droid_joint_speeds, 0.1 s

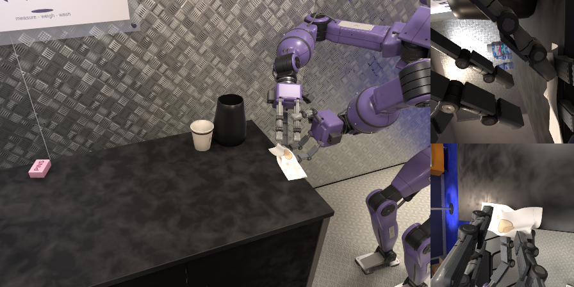R joints 90 83 -59 107 112 -38 55, 654 -106 923, 33 69 -64, -22 -60 -77, 38. L joints 134 27 -122 112 11 -105 -127, 666 -78 944, 100 0 0, 0 -8 -100, 128. Torso joints 334. Camera 1194 672 1536, -30 -77 -57, -93 36 1

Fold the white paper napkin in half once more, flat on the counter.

[-0.03, -0.02, 0.01, -0.06, 0.04, -0.02, -0.07, 0.71, 0.00, 0.00, 0.00, 0.00, 0.00, 0.00, 0.00, 0.00, 0.000]
